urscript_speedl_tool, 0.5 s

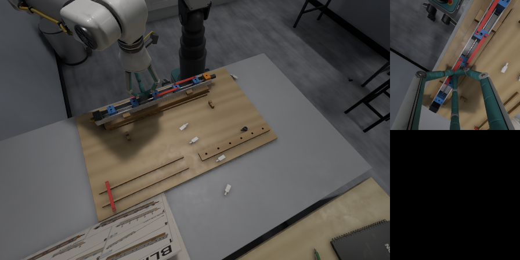R -158 517 431, -7 99 9, 44 11 -89, 0, tips 0 -10 198, 5 2 199, -4 2 199. Base. Camera 607, 3 87 49, 100 -3 0

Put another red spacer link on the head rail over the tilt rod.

speedl(in_tool([-0.002, 0.003, 0.018, 0.02, 0.00, 0.00]), a=5)
rq_move(255)
set_thumb([0.000, 0.000, 0.000])
set_index([0.000, 0.000, 0.000])
set_middle([0.000, 0.000, 0.000])
set_base([0.000, 0.000, 0.000])
